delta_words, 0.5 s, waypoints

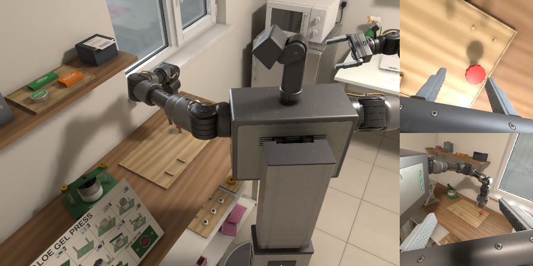R 473 600 1089, -99 15 -2, -8 -38 92, 110. L -209 1025 1282, -5 100 5, 35 -2 93, 70. Base. Camera 1156, -5 66 75, 100 7 0

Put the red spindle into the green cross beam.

R right 0 tipaway 0 L right 24 down 38 away 22 tipnear 2 ccw 6 tipright 3
